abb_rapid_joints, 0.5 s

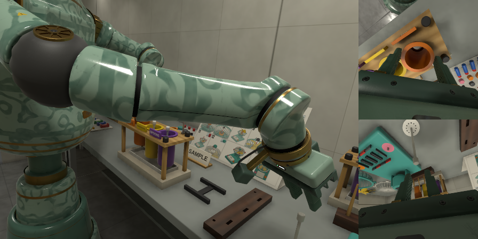R joints 67 34 -63 54 90 -60 1, 684 -290 165, 51 26 -82, -45 89 0, 28. L joints 68 42 -84 133 113 -117 128, 288 145 187, -9 0 -100, 0 100 0, 69. Torso joints 407. Base. Camera 451 -659 395, -2 96 -26, 100 5 7
T_ROB_R: MoveAbsJ [66.7,33.8,-62.9,53.5,89.8,-59.6,1.2], vmax, fine, tool0;
T_ROB_R: g_MoveTo 27.7;
T_ROB_L: MoveAbsJ [68.5,42.5,-83.5,133.1,112.9,-116.6,128.3], vmax, fine, tool0;
T_ROB_L: g_MoveTo 68.9;
Set_torso [406.7];
Set_base [0.0,0.0,0.0];

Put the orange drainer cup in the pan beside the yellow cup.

T_ROB_R: MoveAbsJ [66.7,33.8,-62.8,53.4,89.8,-59.6,1.1], vmax, fine, tool0;
T_ROB_L: MoveAbsJ [63.6,42.2,-83.1,131.5,107.7,-116.3,126.2], vmax, fine, tool0;
T_ROB_L: g_MoveTo 62.9;
